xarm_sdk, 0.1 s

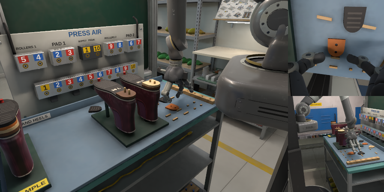R 410 -250 67, 0 0 -100, -21 -98 0, 51, tips 0 -38 161, 30 124 157, 0 36 162, -30 124 157. Base. Camera 108 547 479, 47 -78 -42, -86 -51 -2
arm.set_servo_cartesian([410.4, -249.9, 66.9, -179.8, 0.1, -12.1])
arm.set_gripper_position(287)
arm.move_thumb(0.0, -38.3, 160.5)
arm.move_index(30.3, 124.4, 156.9)
arm.move_middle(0.0, 36.3, 162.2)
arm.move_ring(-30.3, 124.2, 156.8)
base.move(0.0, 0.0, 0.0)

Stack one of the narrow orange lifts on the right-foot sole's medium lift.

arm.set_servo_cartesian([411.5, -253.3, 46.7, -180.2, -0.2, -12.3])
arm.set_gripper_position(284)
arm.move_thumb(0.0, -37.5, 160.9)
arm.move_index(30.3, 124.5, 156.8)
arm.move_middle(0.0, 36.4, 162.1)
arm.move_ring(-30.3, 124.3, 156.7)
